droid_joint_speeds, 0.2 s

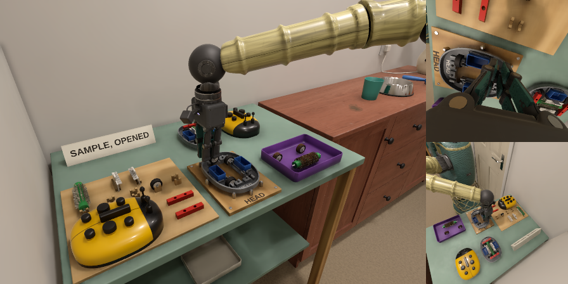R joints 130 39 50 97 -61 -76 -34, 773 -227 880, 0 1 -100, 98 -21 0, 11. Torso joints 411. Camera 336 172 1244, 63 -60 -49, -69 -72 -1

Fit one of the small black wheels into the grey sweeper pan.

[-0.02, -0.01, -0.02, 0.01, -0.01, 0.04, 0.01, 1.00, 0.000]
